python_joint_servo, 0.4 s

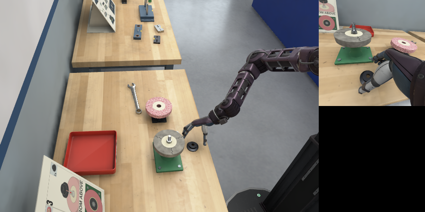R joints 3 59 -40 110 -1 -47 119, 448 -270 48, 37 39 -84, 74 -67 1, 80, tips 13 -8 104, 17 84 106, 3 85 105, -10 86 102, -23 82 89. Torso joints 827. Base. Camera 864 322 940, -27 -65 -71, -94 33 5
arm.servo_j([0.060, 1.036, -0.694, 1.927, -0.022, -0.813, 2.073])
arm.gripper.move(0.080)
arm.move_thumb(0.013, -0.008, 0.104)
arm.move_index(0.017, 0.084, 0.106)
arm.move_middle(0.003, 0.085, 0.105)
arm.move_ring(-0.010, 0.086, 0.102)
arm.move_little(-0.023, 0.082, 0.089)
torso.move(0.827)
base.move(0.000, 0.000, 0.000)

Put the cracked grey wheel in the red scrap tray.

arm.servo_j([0.185, 1.107, -0.860, 1.981, -0.048, -0.859, 1.765])
arm.gripper.move(0.040)
arm.move_thumb(0.013, 0.013, 0.104)
arm.move_index(0.017, 0.063, 0.105)
arm.move_middle(0.003, 0.064, 0.105)
arm.move_ring(-0.010, 0.065, 0.102)
arm.move_little(-0.023, 0.064, 0.092)
torso.move(0.828)
